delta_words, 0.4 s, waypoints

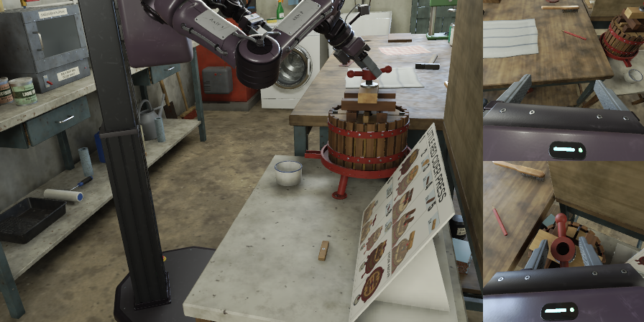R 342 279 1209, 66 74 14, 20 0 -98, 53. L 94 246 1771, 72 57 -39, -47 0 -88, 110. Base. Camera 624, -3 40 92, 100 7 0

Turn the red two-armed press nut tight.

R left 5 up 11 tipaway 0 open 1 L right 0 B500500500
